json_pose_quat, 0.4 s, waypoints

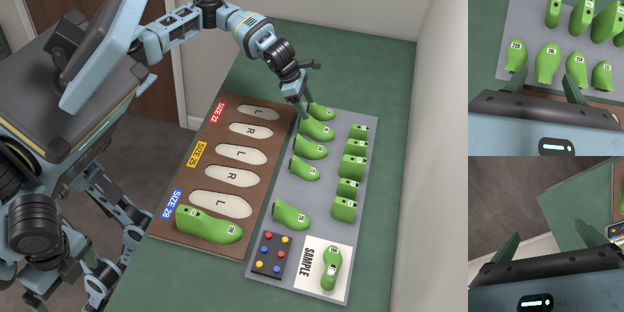R 401 -372 298, 0 0 -100, 0 100 0, 110. L 541 497 103, 49 9 -87, 18 -98 0, 69. Base. Camera 851 -580 1099, -31 59 -74, 88 47 0
{"right": {"position": [0.401, -0.372, 0.298], "rotation": [0.000, 0.000, 1.000, 0.000], "gripper": 0.110}, "left": {"position": [0.541, 0.497, 0.103], "rotation": [0.024, -0.962, -0.085, -0.257], "gripper": 0.069}, "base": [0.000, 0.000, 0.000]}

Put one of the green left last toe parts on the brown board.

{"left": {"position": [0.540, 0.496, 0.036]}}
